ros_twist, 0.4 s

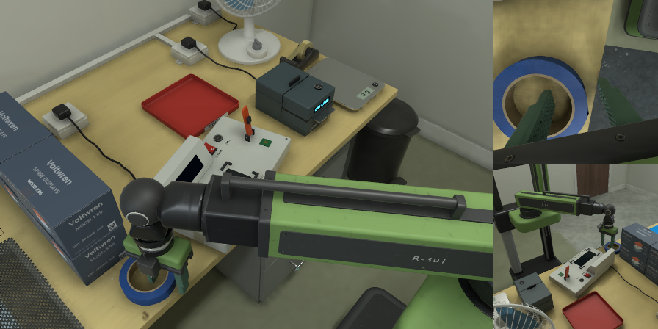R 525 332 770, 0 0 -100, -93 -36 0, 56. Camera 142 517 1540, 46 -50 -74, -74 -67 0

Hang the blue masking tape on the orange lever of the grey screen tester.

twist: {linear: {x: -0.002, y: 0.002, z: 0.002}, angular: {x: 0.00, y: 0.00, z: 0.00}}
gripper: {position: 0.036}
